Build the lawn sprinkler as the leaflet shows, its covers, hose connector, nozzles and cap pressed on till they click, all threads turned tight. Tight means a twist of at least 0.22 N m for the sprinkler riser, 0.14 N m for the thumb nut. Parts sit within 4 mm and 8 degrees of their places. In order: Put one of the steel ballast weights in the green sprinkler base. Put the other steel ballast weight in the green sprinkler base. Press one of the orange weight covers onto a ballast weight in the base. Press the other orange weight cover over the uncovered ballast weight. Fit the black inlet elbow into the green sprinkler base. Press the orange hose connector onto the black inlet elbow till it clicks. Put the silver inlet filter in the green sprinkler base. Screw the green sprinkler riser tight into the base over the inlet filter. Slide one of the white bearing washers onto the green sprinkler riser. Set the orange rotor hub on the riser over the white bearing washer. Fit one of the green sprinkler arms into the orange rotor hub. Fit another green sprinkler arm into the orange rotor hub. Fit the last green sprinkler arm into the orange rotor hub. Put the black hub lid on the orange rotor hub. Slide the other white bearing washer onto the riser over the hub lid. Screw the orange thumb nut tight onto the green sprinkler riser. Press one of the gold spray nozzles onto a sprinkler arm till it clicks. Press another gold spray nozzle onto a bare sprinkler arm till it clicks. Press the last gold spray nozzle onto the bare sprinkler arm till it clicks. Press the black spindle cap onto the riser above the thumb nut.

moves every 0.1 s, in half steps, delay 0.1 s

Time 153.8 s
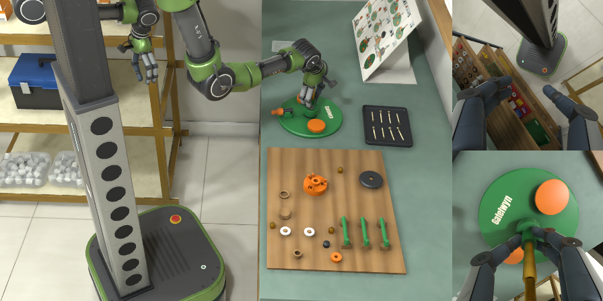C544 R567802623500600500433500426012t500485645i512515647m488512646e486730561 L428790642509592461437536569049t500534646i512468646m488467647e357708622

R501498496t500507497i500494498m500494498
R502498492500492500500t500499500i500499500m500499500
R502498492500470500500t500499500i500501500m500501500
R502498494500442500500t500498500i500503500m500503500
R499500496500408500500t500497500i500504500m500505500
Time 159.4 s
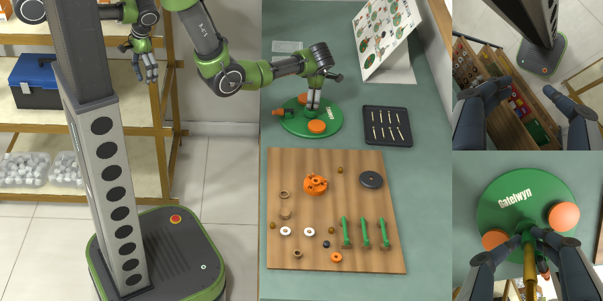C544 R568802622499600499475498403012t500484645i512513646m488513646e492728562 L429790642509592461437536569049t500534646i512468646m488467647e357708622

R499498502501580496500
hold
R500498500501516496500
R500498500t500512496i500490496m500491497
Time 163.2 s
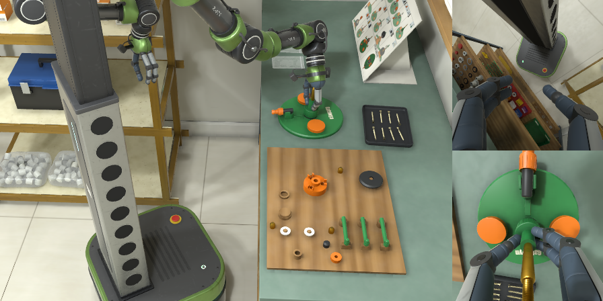C544 R568802622500600499480501598016t500481646i512515647m488514647e505716583 L429790642509592461437536569049t500534646i512468646m488467647e357708622

Rt500518493i500486495m500490495
Rt500520492i500484495m500488494
R499498498502510501500i500485494m500487494
R499498498502534501500
R498500499500568500500
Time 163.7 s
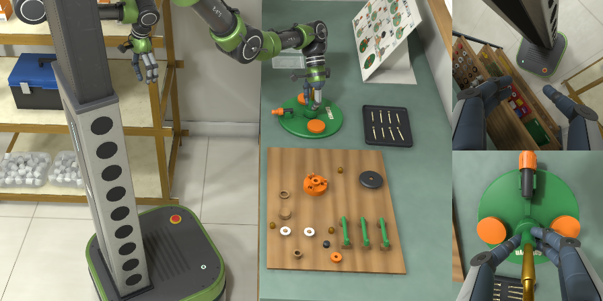C544 R568802621500600500481500598012t500484645i512513647m488512646e505716583 L429790642509592461437536569049t500534646i512468646m488467647e357708622

R498500499500602500500
R498502499500626500500
R498502499500638500500t500520491i500483494m500486494
R498502499500644500500t500522489i500482492m500484492
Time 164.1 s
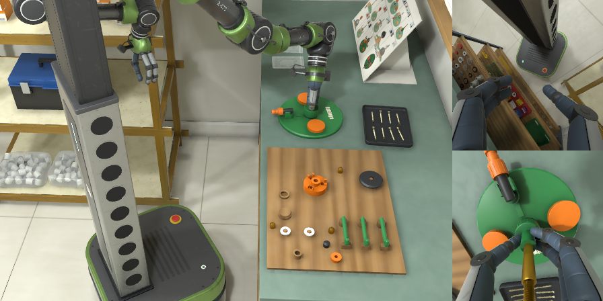C544 R568803622500600500528500596011t500484645i512513646m488512646e513710587 L428790642509592461437536569049t500534646i512468646m488467647e357708622

R496504499500646500500t500524487i500480491m500482491
R498504499500646500500t500524488m500482492
R498504499502646501500
R498504499502646501500
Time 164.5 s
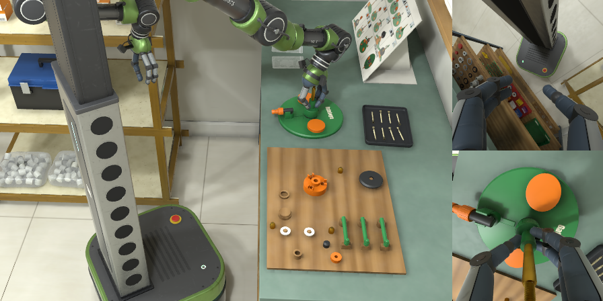C544 R567803622501600500589499546011t500484644i512512646m488512646e521705586 L428790642509592461437536569049t500534646i512468646m488467647e357708622

R498506499502648501500
R498508499501638502500
R498512499501618502500
R499514498502596501500
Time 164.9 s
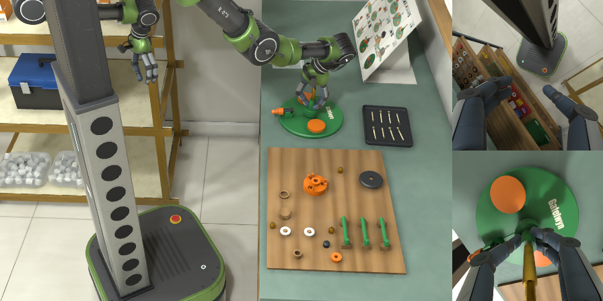C544 R567803622501600499594499466011t500485644i512513646m488512646e515714576 L428790642509592461437536569049t500534646i512468646m488467647e357708622

R499516498502582501500
R499514498502576501500
R499514498502572501500
R499514498500572500500
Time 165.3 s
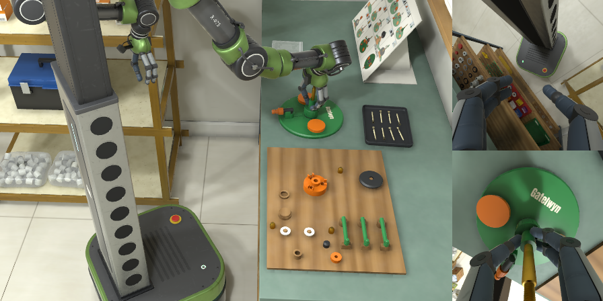C544 R567803622500600500565500424010t500485644i512513646m488512646e508720569 L428790642510592461437536569049t500534646i512468646m488467647e357708622

R499514498500572500500
R499514498500572500500
R499514498500572500500
R499514498500572500500
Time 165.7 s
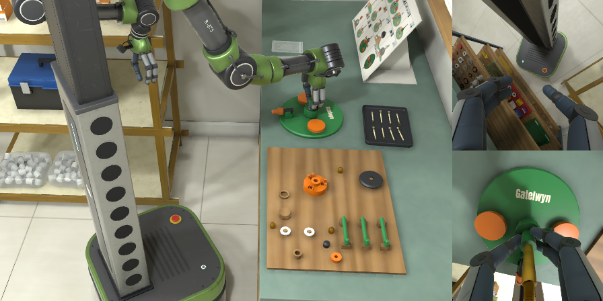C544 R567803622500600500530500405010t500485644i512512646m488512646e500725565 L428790642510592461437536569049t500534646i512468646m488467647e357708622

R499514498500572500500
R499514496500568500500
R500500500500480500500
hold
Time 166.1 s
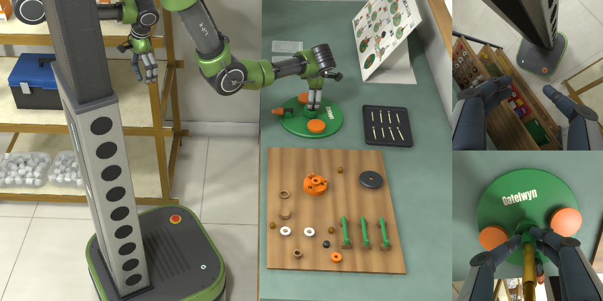C544 R568803622500600500492500400010t500485644i512511646m488513646e494727563 L428790642509592461437536569049t500534646i512468646m488467647e357708622

hold
hold
hold
R500498500t500512495i500490496m500490496
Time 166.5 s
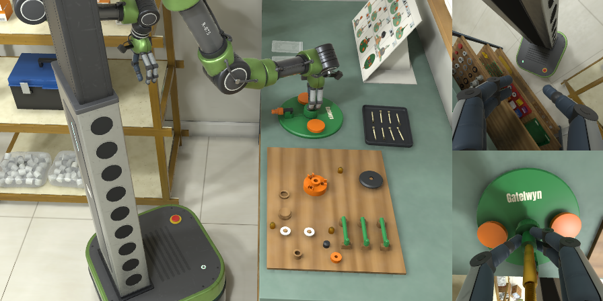C544 R568803622500600499509499400010t500485644i512512646m488513646e497726563 L429790642509592461437536569049t500534646i512468646m488467647e357708622

R500494500t500501500i500499500m500500501
Rt500499500i500501500m500501500
Rt500498500i500502500m500503500
Rt500497499i500503499m500504499
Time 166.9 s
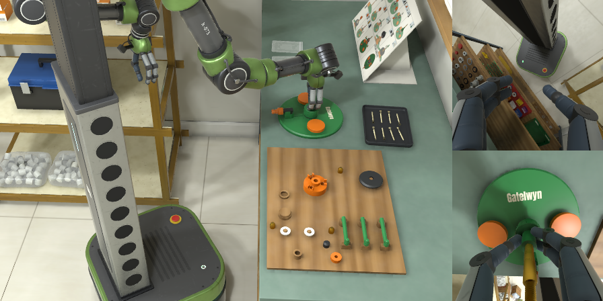C544 R568803622500600500510500400014t500483645i512514647m488514647e497726563 L429790642509592461437536569049t500534646i512468646m488467647e357708622

Rt500494500i500508500m500507500
R501498498i500509500m500507500
Rt500497501i500506500
Ri500502500m500502500
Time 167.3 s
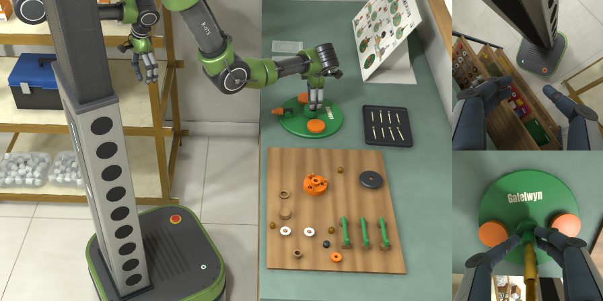C544 R568802623500600500510500400026t500478645i512521646m488521647e497726563 L429790642509592461437536569049t500534646i512468646m488467647e357708622

hold
R498486499t500499500
R498466499
R498436499
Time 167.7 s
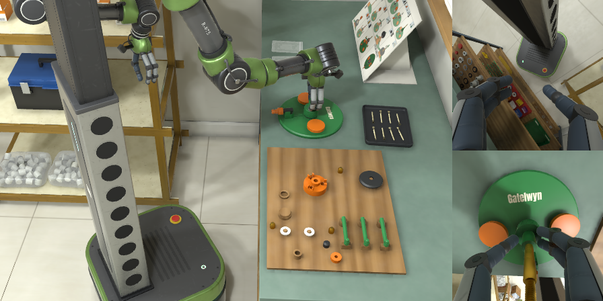C544 R568802622500600500510500400029t500477645i512523646m488523647e497726563 L429790642509592461437536569049t500534646i512468646m488467647e357708622

R498412499
R497394497t500497500i500503500m500503500
R497386497
R496392491500496500500m500502500
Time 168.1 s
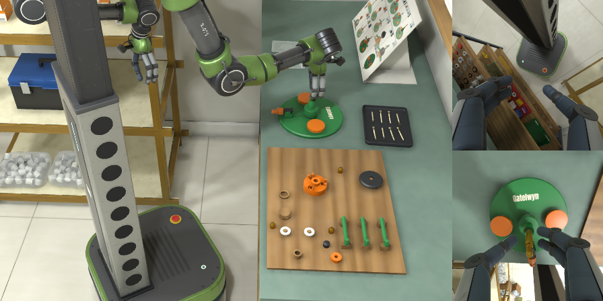C544 R568788623500600500510500401032t500475645i512524646m488524647e495727562 L429790642509592461437536569049t500534646i512468646m488467647e357708622

R497408479500490500500
R493440450499476502500
R490478413499458502500
R486508382500442500500
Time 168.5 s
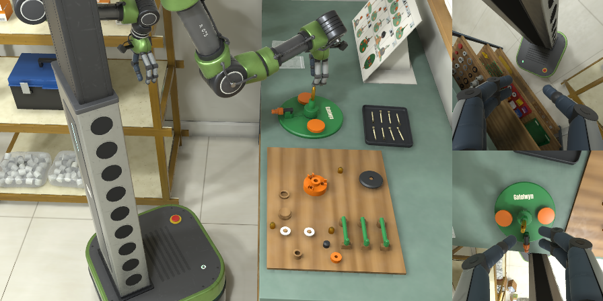C544 R567774618500600500518500402035t500473645i512526646m488525647e494728561 L429790642509592461437536569049t500534646i512468646m488467647e357708622

R484526365500434500500
R482532360502434494500
R482532359502442486500
R478534357503448474500
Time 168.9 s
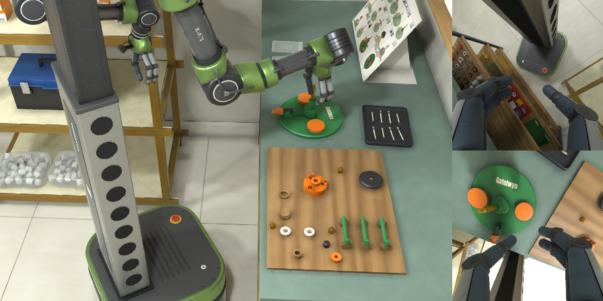C544 R565777596502600501551500414035t500473645i512526646m488525647e492729555 L429790642509592461437536569049t500534646i512468646m488467647e357708622

R478532359500454463500
R475534361494454455500
R477534361486448453500
R479534364475440454500
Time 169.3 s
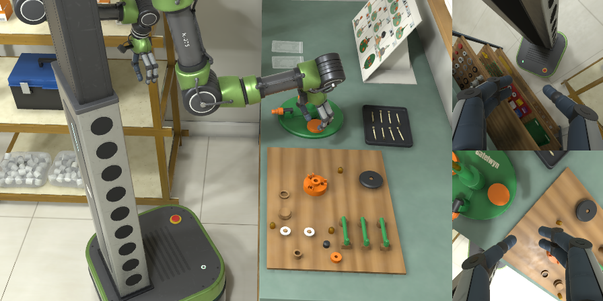C544 R562783573522597504571487431035t500473645i512526646m488525647e479732548 L429790642509592461437536569049t500534646i512468646m488467647e357708622

R480532366467432462500
R483532371460426471500
R486530376455422482500
R487530378456420494500
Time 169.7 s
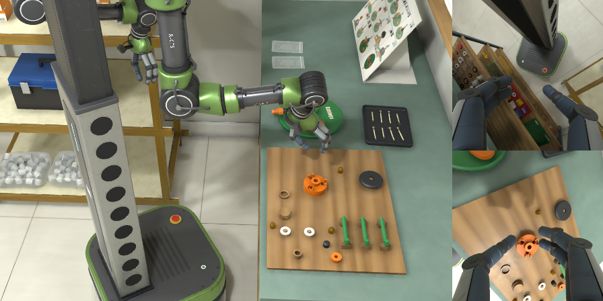C544 R560788552541591501586461466035t500473645i512526646m488525647e467733547 L428790642509592461437536569049t500534646i512468646m488467647e357708622

R487528378455418506500
R488528375459420520500
R489530371464422532500
R493530365472428542500
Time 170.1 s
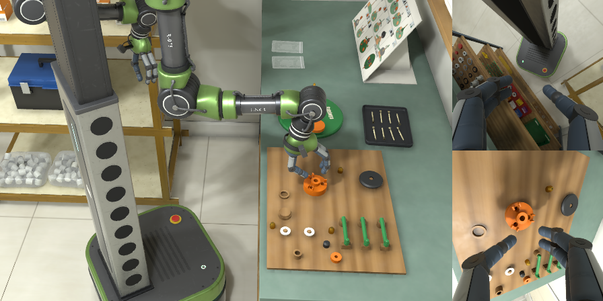C544 R558793532538592499591462517035t500473645i512526646m488525647e466733547 L428790642509592461437536569049t500534646i512468646m488467647e357708622

R492532361480434551500
R493530364488444553500
R493528372495454548500
R494522391499462535500
